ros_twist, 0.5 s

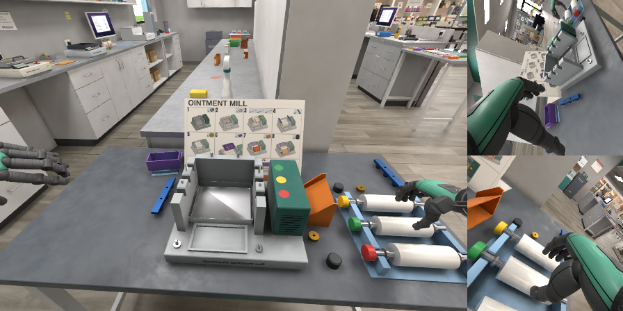R 503 -427 916, 18 -1 -98, 98 -2 18, 63, tips 15 8 125, 21 86 126, 4 86 126, -13 86 122, -28 89 109. L 397 402 1063, 50 -4 -86, -32 92 -23, 96, tips 15 12 123, 21 -106 124, 4 -106 125, -13 -107 122, -28 -104 102. Base. Head 3 30. Camera 135 4 1339, 81 4 -58, 5 -100 0

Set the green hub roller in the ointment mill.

right_twist: {linear: {x: -0.007, y: -0.001, z: -0.095}, angular: {x: 0.00, y: 0.02, z: 0.02}}
right_gripper: {position: 0.063}
right_thumb: {thumb_x: 0.000, thumb_y: 0.000, thumb_z: 0.000}
right_index: {index_x: 0.000, index_y: 0.000, index_z: 0.000}
right_middle: {middle_x: 0.000, middle_y: 0.000, middle_z: 0.000}
right_ring: {ring_x: 0.000, ring_y: 0.000, ring_z: 0.000}
right_little: {little_x: 0.000, little_y: 0.000, little_z: 0.000}
left_twist: {linear: {x: 0.000, y: 0.000, z: 0.000}, angular: {x: 0.00, y: 0.00, z: 0.00}}
left_gripper: {position: 0.096}
left_thumb: {thumb_x: 0.000, thumb_y: 0.000, thumb_z: 0.000}
left_index: {index_x: 0.000, index_y: 0.000, index_z: 0.000}
left_middle: {middle_x: 0.000, middle_y: 0.000, middle_z: 0.000}
left_ring: {ring_x: 0.000, ring_y: 0.000, ring_z: 0.000}
left_little: {little_x: 0.000, little_y: 0.000, little_z: 0.000}
cmd_vel: {linear: {x: 0.000, y: 0.000}, angular: {z: 0.000}}
head: {pan: 0.00, tilt: 0.00}
